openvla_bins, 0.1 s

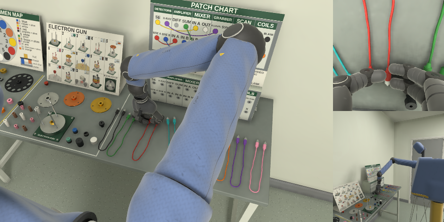R -78 46 1268, 13 54 83, -92 -23 30, 5, tips 0 -16 159, 15 9 160, -15 13 160. Base. Camera 1843, 0 -66 -75

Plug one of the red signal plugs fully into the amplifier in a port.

128 128 128 128 128 128 0 128 128 128 128 127 128 128 127 127 128 128 128
